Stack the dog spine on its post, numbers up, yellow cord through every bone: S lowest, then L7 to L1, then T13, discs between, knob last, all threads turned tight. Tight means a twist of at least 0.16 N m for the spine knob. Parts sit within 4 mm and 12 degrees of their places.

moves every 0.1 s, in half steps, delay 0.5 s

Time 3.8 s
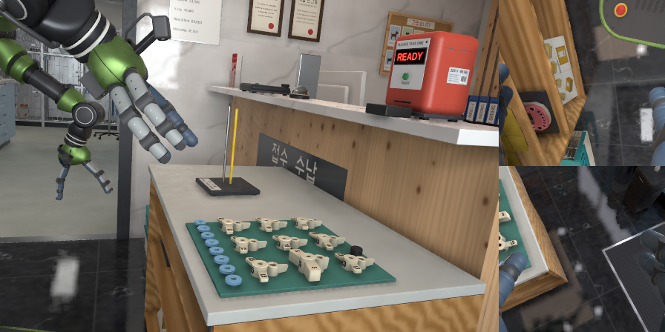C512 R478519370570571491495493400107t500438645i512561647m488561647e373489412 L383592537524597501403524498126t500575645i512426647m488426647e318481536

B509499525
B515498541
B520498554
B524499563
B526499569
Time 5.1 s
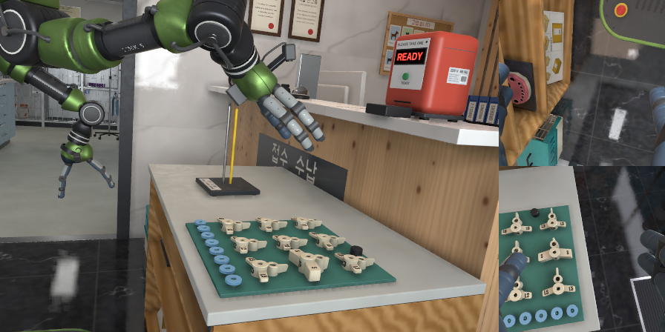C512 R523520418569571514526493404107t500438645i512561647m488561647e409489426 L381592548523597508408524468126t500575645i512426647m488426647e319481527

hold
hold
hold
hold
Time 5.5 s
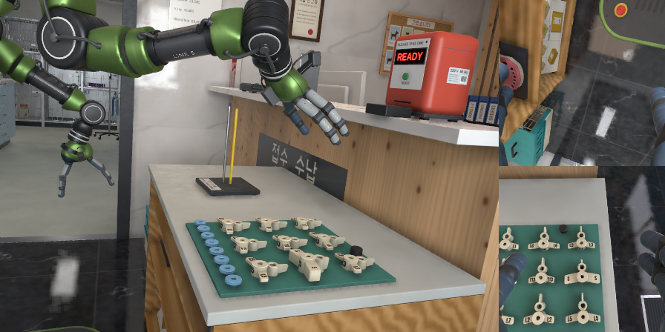C512 R534519437567571521536493407107t500438645i512561647m488561647e420489433 L379592551522597510412524458126t500575645i512426647m488426647e320481524

hold
hold
hold
L498500500
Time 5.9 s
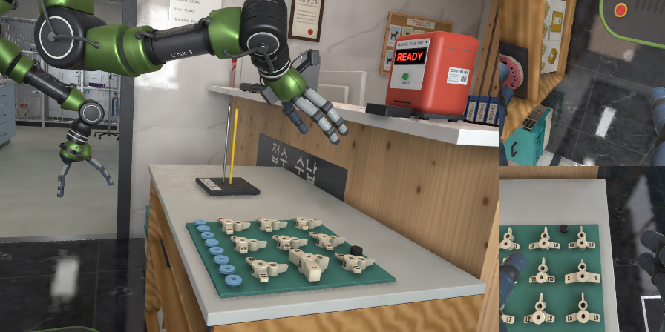C512 R534519437568571521536493407107t500438645i512561647m488561647e420489433 L379592551522597511412525459126t500575645i512426647m488426647e320481524

R498506500e500508500 L498508500e500508500
R498518500e500518500 L498518500e500518500
R498532500e500532500 L498532500e500532500
R498544500e500544500 L500544500e500544500
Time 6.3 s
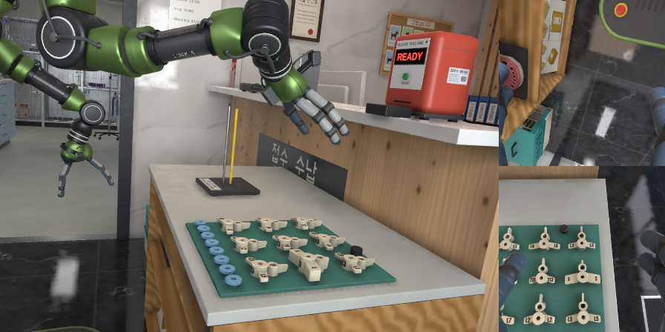C512 R534519437568571521536493407107t500438645i512561647m488561647e420489433 L379592551522597510412524459126t500575645i512426647m488426647e320481524

R498556500e500552500 L500558500e502554502
R498564500e498556500 L500566500e505560503
R498564500e498558500 L498566500e504560501
R498560500e500558500 L498562500e502558500
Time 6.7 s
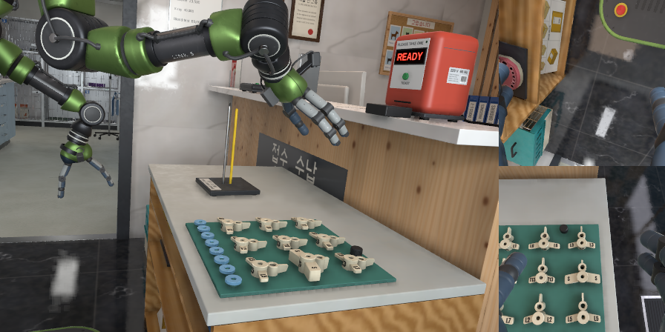C512 R534520437568571521536493407107t500438645i512561647m488561647e420490433 L379593551522597511412524459126t500575645i512426647m488426647e320482524

R498558500e500558500 L498558500e500558500
R498556500e500558500 L498558500e500558500
R498556500e500558500 L498558500e500558500
R498556500e500558500 L498558500e500558500
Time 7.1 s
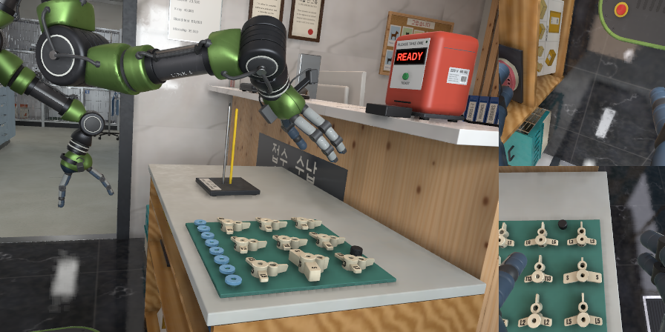C512 R534529437568571521536493407107t500438645i512561647m488561647e420498433 L379601551522597511412525459126t500575645i512426647m488426647e320490524

R498554500e500558500 L498554500e498556500
R498554500e500556500 L498554500e500556500
R498554500e500556500 L498556500e500556500
R498554500e500556500 L498556500e500556500
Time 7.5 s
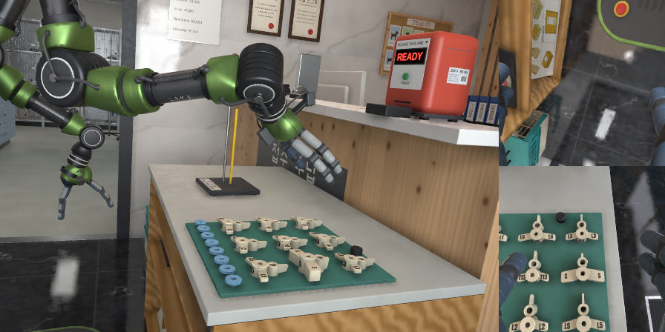C512 R534539437568571521536493407107t500438645i512561647m488561647e420507433 L379611551522597511412524459126t500575645i512426647m488426647e321499524

R498554500e500556500 L500556500e500556500
R498554500e500556500 L500554500e500556500
R498554500e500556500 L498554500e500556500
R498554500e500556500 L498554500e500556500
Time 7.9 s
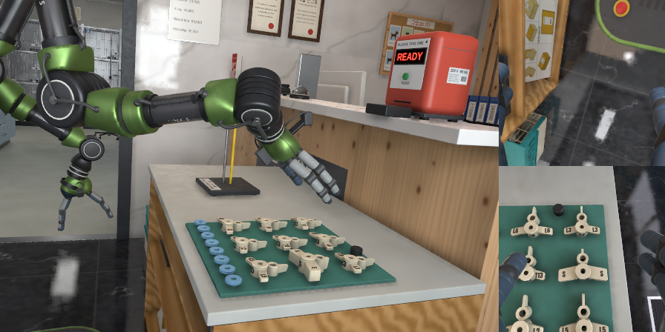C512 R534547437568571521536493407107t500438645i512561647m488561647e420516433 L379619551522597511412524459126t500575645i512426647m488426647e321509524

R498554500e500556500 L498556500e500556500
R498550500e500556500 L498552500e498554500
R498542500e502556500 L500544500e493552497
R498528500e502544500 L500530500e493540497
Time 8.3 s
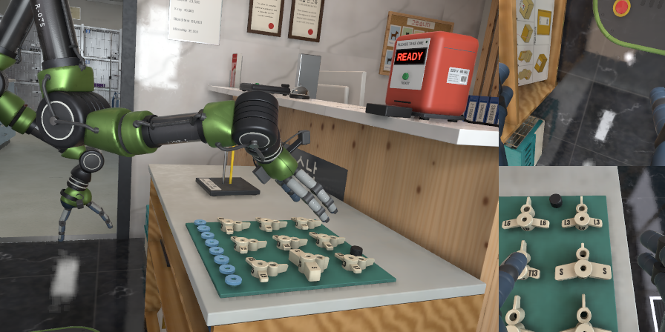C512 R534557437568571521536493407107t500438645i512561647m488561647e420525433 L379630551522597511412524459126t500575645i512426647m488426647e321517524

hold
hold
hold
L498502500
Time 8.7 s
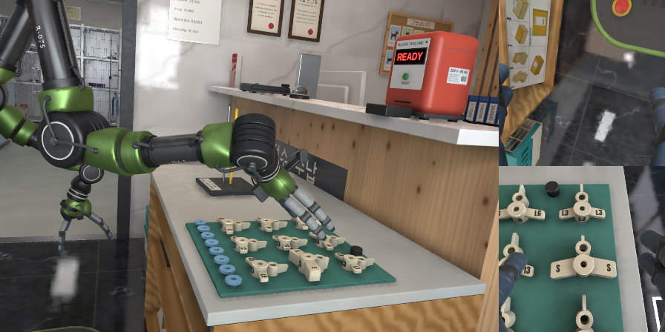C512 R534566437568571521536493407107t500438645i512561647m488561647e420534433 L379638551522597511412524459126t500575645i512426647m488426647e321526524

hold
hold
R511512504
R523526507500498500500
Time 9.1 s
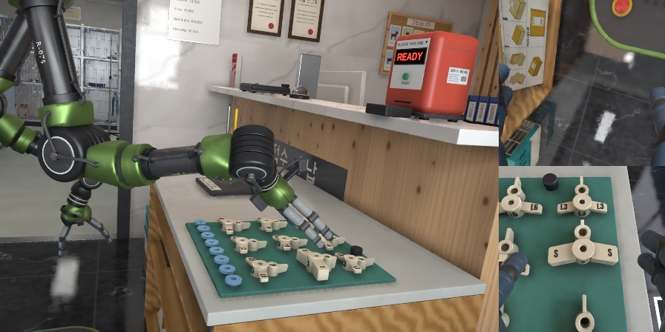C512 R534569437568571521536493407107t500438645i512561647m488561647e420539433 L379642551522597510412524459126t500575645i512426647m488426647e320531524

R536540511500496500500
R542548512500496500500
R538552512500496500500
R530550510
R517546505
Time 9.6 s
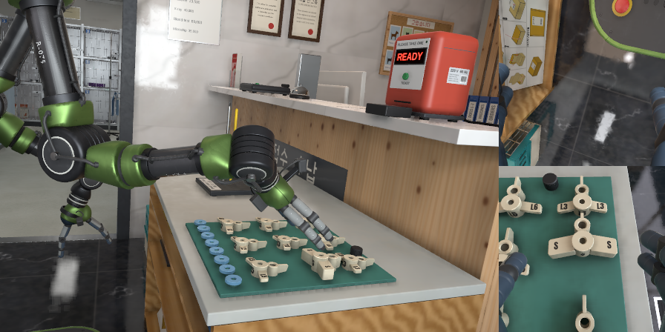C512 R534570437568571521536493407107t500438645i512561647m488561647e421539433 L379642551522597511412524459126t500575645i512426647m488426647e320531524

R507540503
R500532500
R498522500t500504500i500496500m500496500
Rt500508501i500494501m500494501
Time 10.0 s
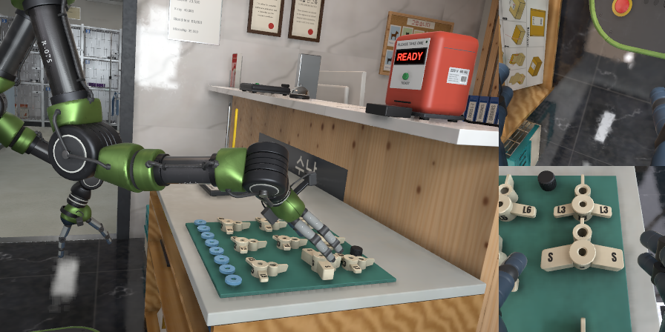C512 R541577439567571522538493408107t500438645i512561647m488561647e426538432 L379642551522597511412524459126t500575645i512426647m488426647e320531524

R498504502t500504500i500497500m500497500
R497500505t500505500i500495500m500495500
R497500507t500499500i500492500m500501500
R495500507t500507501i500496501m500495501
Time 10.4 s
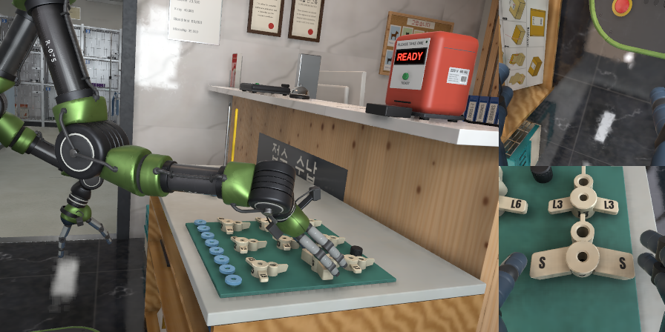C512 R543583439567571523538493408107t500438645i512561647m488561647e429537432 L379642551522597511412524459126t500575645i512426647m488426647e320531524

R495500509t500519500i500489501m500486501
R495500509t500531498i500482500m500476500
R495500509t500530497i500480499m500473500
Rt500531495i500481497m500464498
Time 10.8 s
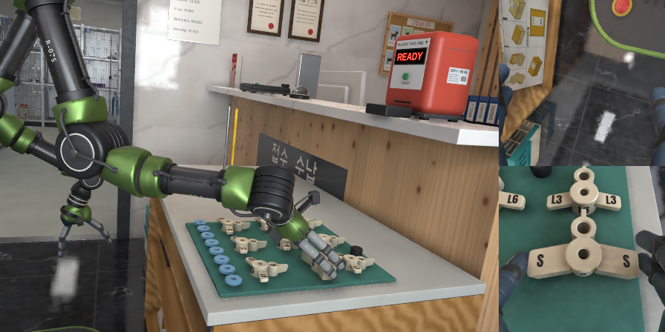C512 R543586440567571523538493408097t500443645i512557647m488558647e429537432 L379642551522597511412524459126t500575645i512426647m488426647e320531524

Rt500532495m500457497
hold
Rt500531495i500490499m500456497
hold
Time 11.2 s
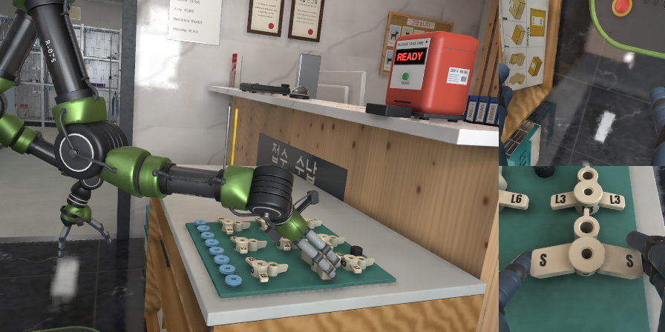C512 R542586441567571522538493408087t500449646i512545648m488560646e428537432 L379642551522597511412524459126t500575645i512426647m488426647e320531524

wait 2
R498484500
R496468503
R493438509
R487414522
R475404550500498500500
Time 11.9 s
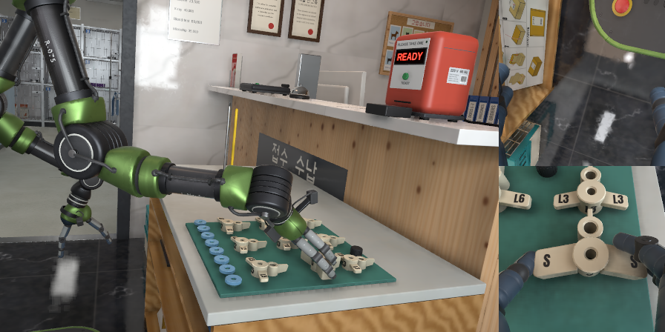C512 R542586441567571522538493408080t500452645i512537646m488561646e428537432 L379642551522597511412524459126t500575645i512426647m488426647e320531524

R463406578
R451414601
R446420613500498498500
R443424618
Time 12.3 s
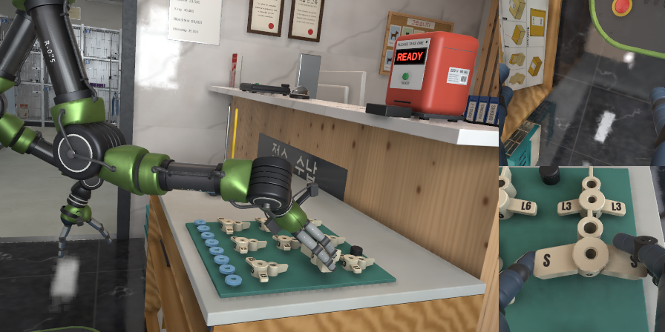C512 R542582442567571522538493408080t500452645i512536647m488561646e427538432 L379642551522597511412524459126t500575645i512426647m488426647e320531524

R443426620
R441428620502496500500
R441428620
R443428618
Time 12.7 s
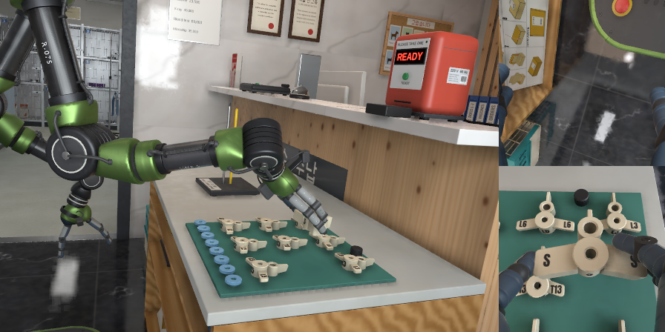C512 R536566454567571523539493408080t500452645i512536647m488561646e422539436 L379642551522597511412524459126t500575645i512426647m488426647e320531524

R443428618
R441428618500498500500
R441428620500496500500
R441428620
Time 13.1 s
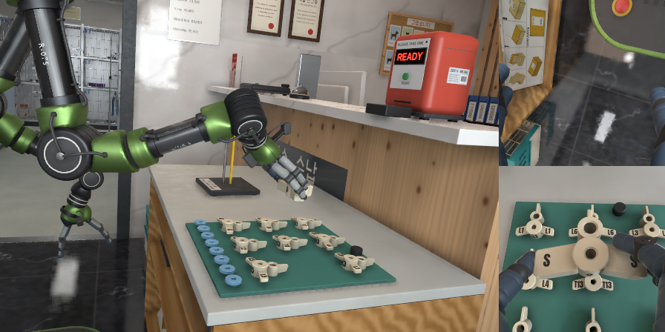C512 R527554473567571523540492409080t500452645i512536647m488561646e416541440 L379642551522597511412524459126t500575645i512426647m488426647e320531524

R443428620
R443426618
R443426618502498500500
R441428618502496500500
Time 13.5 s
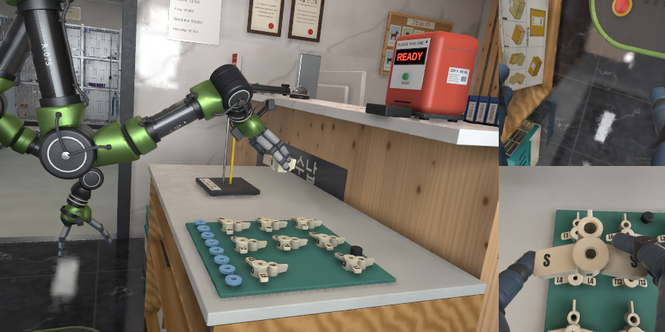C512 R518543492566571524541492409080t500452645i512536647m488561646e414541443 L379642551522597511412524459126t500575645i512426647m488426647e320531524

R441428618
R441428618
R443428620
R441430620500498500500
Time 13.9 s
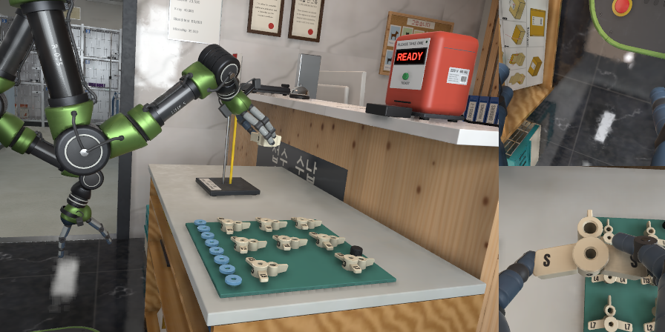C512 R510533509566571524541492409080t500452645i512536647m488561646e417540448 L379642551522597511412524459126t500575645i512426647m488426647e320531524

R442434622500496500500
R440440624
R438450627
R436460627
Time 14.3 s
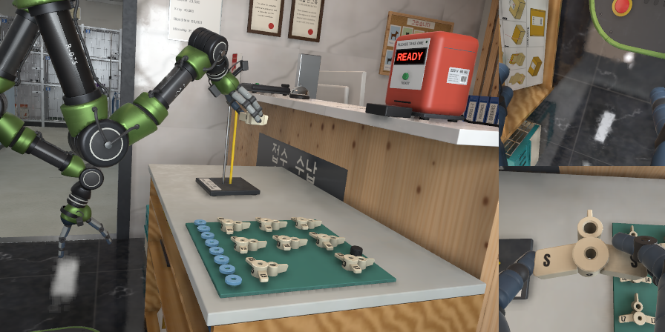C512 R500521531566571525543492410080t500452645i512536647m488561646e422538457 L379642551522597510412524459126t500575645i512426647m488426647e320531524

R436470625502498500500
R445480605
R456488584
R472492553
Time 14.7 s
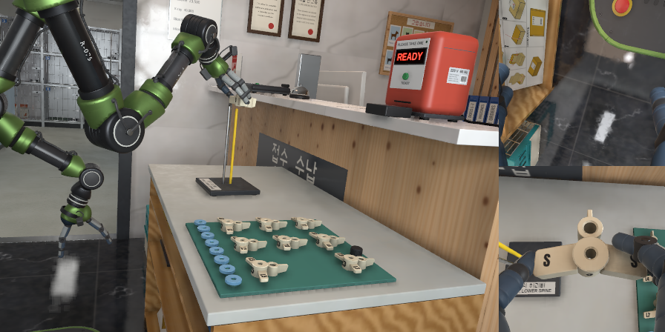C512 R491511551566571526544492410080t500452645i512536647m488561646e425532471 L379642551522597510412524459126t500575645i512426647m488426647e320531524

R482496531
R490496514
hold
hold
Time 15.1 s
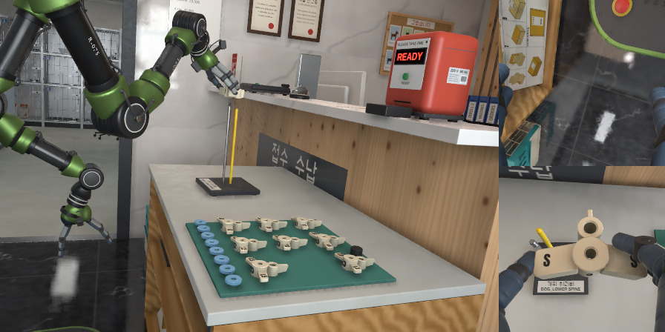C512 R482506570565571526544492411080t500452645i512536647m488561646e424526485 L379642551522597510412524459126t500575645i512426647m488426647e320531524

R498498498500498500500
hold
hold
hold
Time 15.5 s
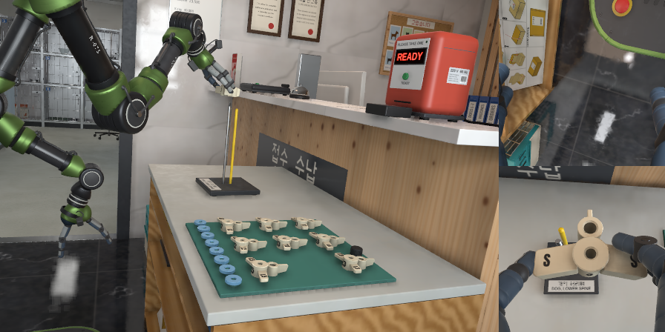C512 R479506576565571527544493411080t500452645i512536647m488561646e423524489 L379642551522597510412524459126t500575645i512426647m488426647e320531524

hold
hold
R499498494
hold
hold
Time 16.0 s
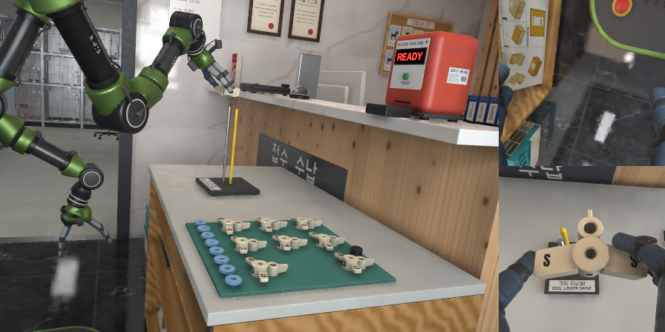C512 R479506576565571527545493411080t500452645i512536647m488561646e423524489 L379642551522597510412524458126t500575645i512426647m488426647e320531524

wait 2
R504502514
R509506531
R513510549
R517514556
R514516551
R510520537
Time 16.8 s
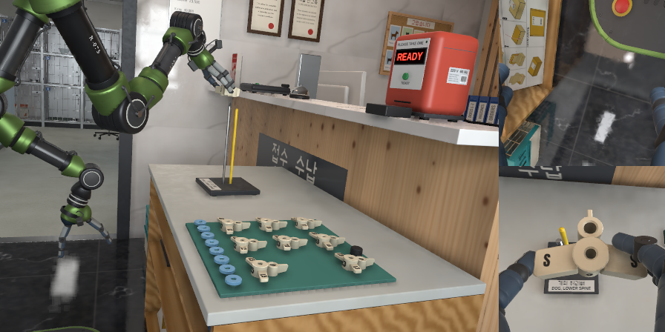C512 R479506576565571527545493411080t500452645i512536647m488561646e423524489 L379642551522597510412524459126t500575645i512426647m488426647e320531524

R505522519
R503524508
R500532500
R500542498
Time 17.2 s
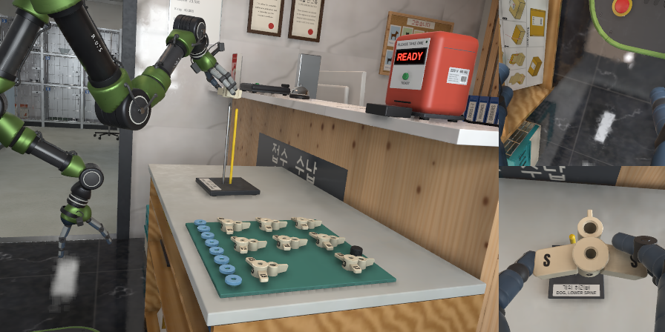C512 R481508582565571527545492411080t500452645i512536647m488561646e424522492 L379642551522597510412524459126t500575645i512426647m488426647e320531524

R497558496
R497570496
R497592496
R497610496
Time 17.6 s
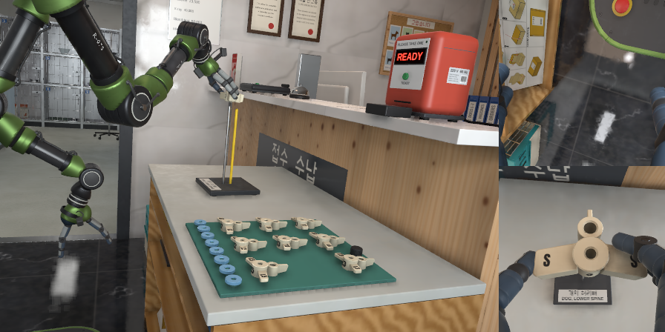C512 R483511588565571527545492411080t500452645i512536647m488561646e425521493 L379642551522597510412524459126t500575645i512426647m488426647e320531524

R497624496
R497628496
R497630496
R497632496
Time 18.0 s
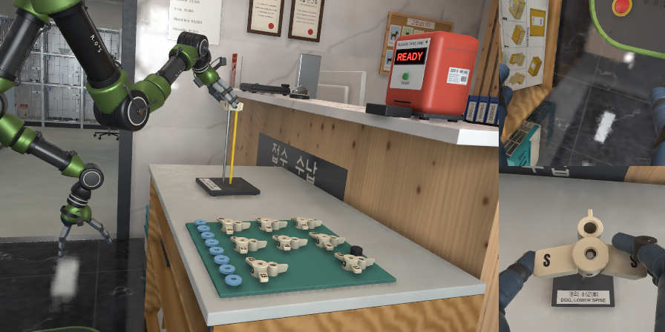C512 R483520588565571527545493411080t500452645i512536647m488561646e423523490 L379642551522597510412524459126t500575645i512426647m488426647e320531524

R497632496
R497632496
R497630496
R497624496
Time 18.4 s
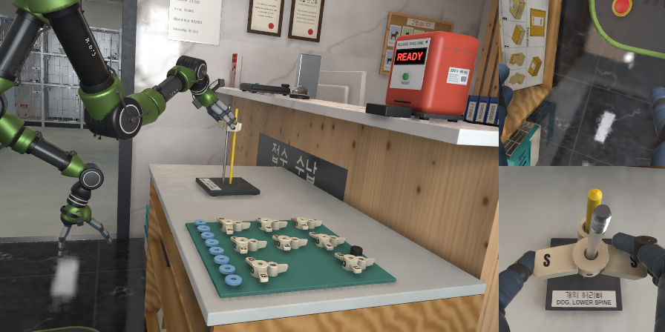C512 R483535588565571527545492411080t500452645i512536647m488561646e420528484 L379642551522597510412524459126t500575645i512426647m488426647e320531524

R497606496
R497582496
R497556496
R498534498t500529495i500494500m500463499
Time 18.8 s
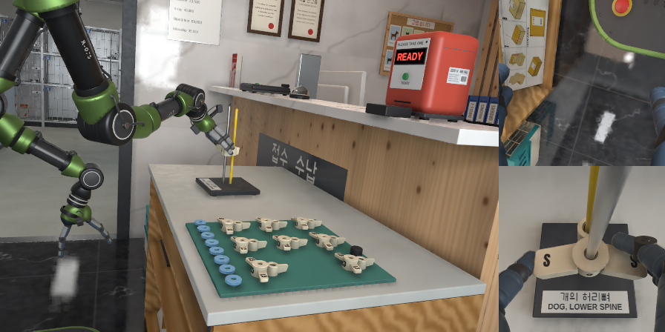C512 R483559588565571527545492411080t500452645i512536647m488561646e418531480 L379642551522597510412524459126t500575645i512426647m488426647e320531524

R499518496t500525497i500498500m500466500
R501506494t500518498i500499500m500475501
R503500491t500506500i500499500m500491501
R502498490t500499500i500500499m500501500
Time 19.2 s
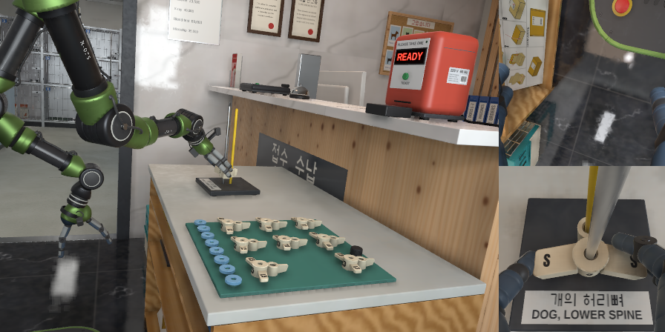C512 R483578588565571527545492411080t500452645i512536647m488561646e418531479 L379642551522597510412524459126t500575645i512426647m488426647e320531524

R502498490t500499500i500502500m500502500
R502498490t500501500i500502500m500501500
R502498490t500501500i500503500m500502500
Rt500498501i500507500m500505500
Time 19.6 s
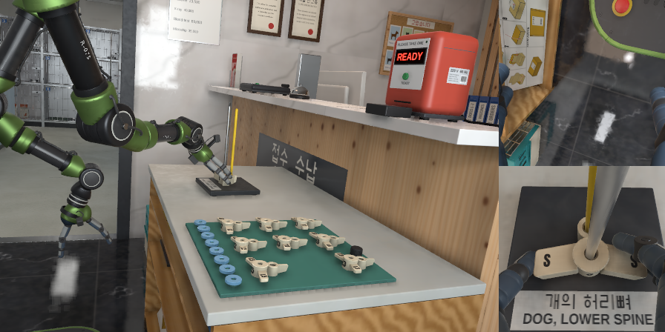C512 R483582588565571527545493411080t500452645i512536647m488562646e418531479 L379642551522597510412524459126t500575645i512426647m488426647e320531524

R501498492t500490501i500526500m500510501
Rt500490501i500532499m500508501
Rt500491500i500520499m500502500
Rt500498500i500506499m500495500
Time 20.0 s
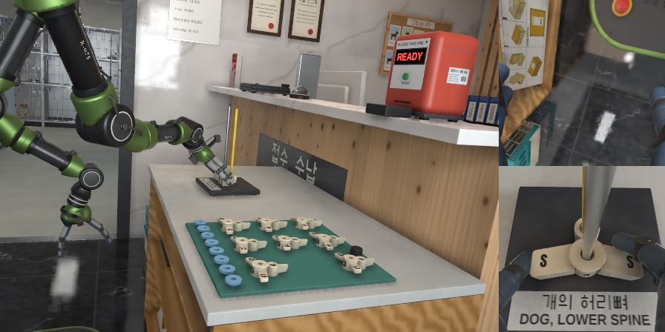C512 R483582587565571527545493411085t500447645i512536646m488562646e418531479 L379642551522597510412524458126t500575645i512426647m488426647e320531524

Rt500502500i500497500m500493500
Rm500493500
Rm500494500
hold
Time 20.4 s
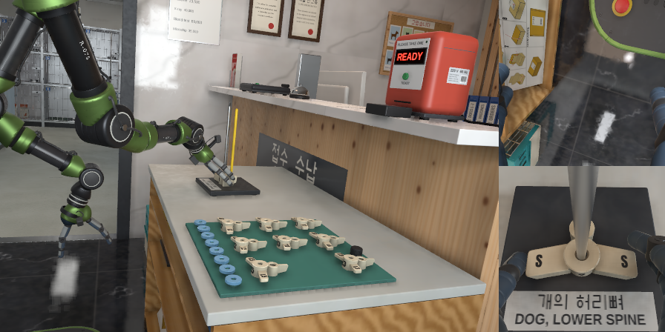C512 R484582586565571527545493411109t500438646i512557647m488572646e418532478 L379642551522597510412524459126t500575645i512426647m488426647e320531524

hold
hold
Rt500499500i500501500m500501500
Rt500496501i500504501m500504501
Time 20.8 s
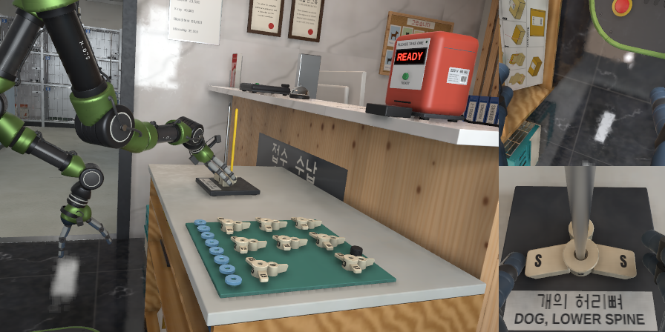C512 R484582586565571527545493411110t500437646i512562646m488565647e418532478 L379642551522597510412524459126t500575645i512426647m488426647e320531524

Rt500492501i500508501m500509501
Rt500490500i500510500m500510500
Rt500491499i500508499m500508499
Rt500495499
Ri500502500
hold
Rm500501500
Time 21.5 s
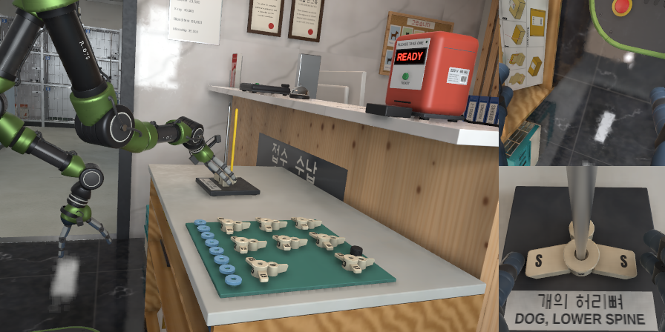C512 R484582586565571527545493411115t500433646i512566647m488566647e418532478 L379642551522597510412524459126t500575645i512426647m488426647e320531524

R489494494
R469488484
R445480468502504502500t500509500i500491500m500490500
R423472447503508504500t500512500i500488500m500487500
R428472426503518510500t500512500i500489500m500488500
R450478411505528517500t500511500i500489500m500489500
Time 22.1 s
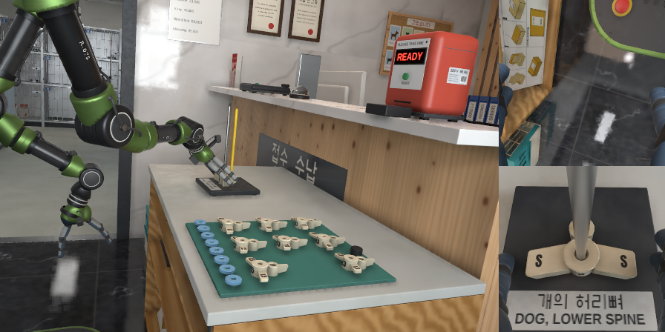C512 R484582586565571527545493411126t500425645i512574646m488573646e418532478 L379642551522597510412524459126t500575645i512426647m488426647e320531524

R481486402505536521500t500512500i500489500m500488500
R499490399506540525500t500511500i500489500m500488500
R507492398508540525500t500511500i500489500m500488500
R509494398508542527500t500511497i500489498m500488495
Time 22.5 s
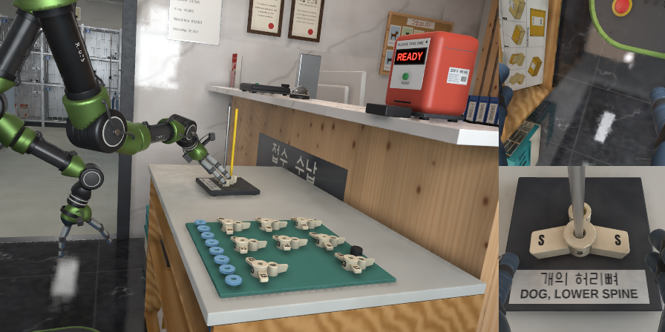C512 R477580582565571527544494410117t500432646i512567647m488566647e414535472 L379642551522597510412524459126t500575645i512426647m488426647e320531524

R509494398508542525500t500511493i500489494m500488491
R509494398506542527500t500512488i500488489m500487485
R511494397506540525500t500513486i500487486m500489488
R511494397506540525500t500512490i500489489m500489492
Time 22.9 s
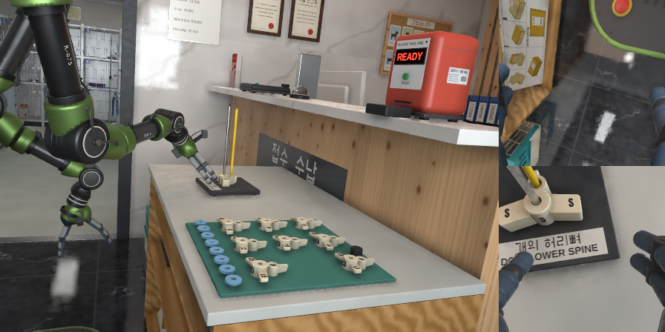C512 R471577569562576520532499405094t500444646i512555647m488554647e409539461 L379642551522597510412524459126t500575645i512426647m488426647e320531524

R511494397506542525500t500511494i500490493m500491497
R509494400506542527500t500500499i500500499m500500499
R511494397506542527500t500509496i500493498m500494498
R511494399506542525500t500502500i500499500m500499500
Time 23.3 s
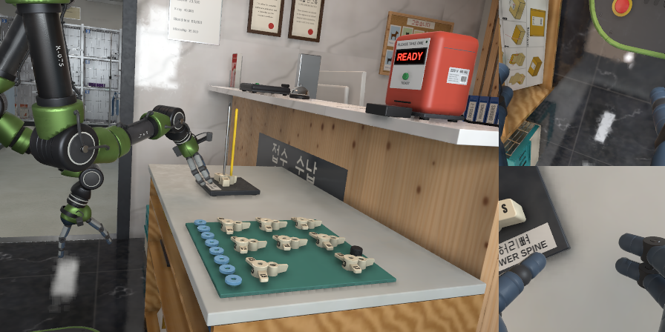C512 R472576551552585509506507400061t500460640i512539642m488536638e406541452 L379642551522597510412524459126t500575645i512426647m488426647e320531524

R511494397506542525500t500510496i500493497m500493498
R511496397506540525500t500501501i500497500m500499501
R511494397506540525500t500505498i500496499m500496499
R509496398506540527500t500498502i500500501m500501501
